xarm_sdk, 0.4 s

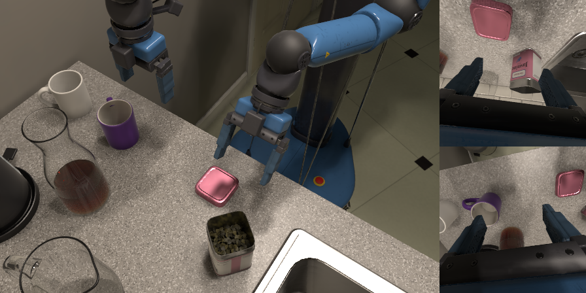R 622 -149 204, 0 0 -100, 0 100 0, 94. L 626 82 123, 57 1 -82, -1 100 1, 94. Camera 977 279 745, -47 -34 -81, -57 82 -1
right.set_servo_cartesian([621.9, -149.0, 204.2, -180.0, 0.0, -180.0])
right.set_gripper_position(850)
left.set_servo_cartesian([625.8, 82.4, 123.2, 179.6, 34.9, -179.9])
left.set_gripper_position(850)

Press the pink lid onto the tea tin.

right.set_servo_cartesian([621.7, -149.2, 204.3, -180.0, 0.1, -180.0])
left.set_servo_cartesian([604.2, 34.7, 82.2, 180.4, 48.0, -179.3])
